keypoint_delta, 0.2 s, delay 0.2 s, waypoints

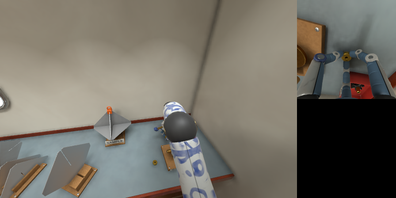R 129 650 529, 2 100 0, 9 0 100, 20, tips 0 -18 146, 15 9 146, -17 9 146. Base. Camera 669, 0 54 84, 100 0 0

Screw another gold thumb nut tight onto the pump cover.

R500494500501500515499500485t500511495i488493493m515492492 B500500500
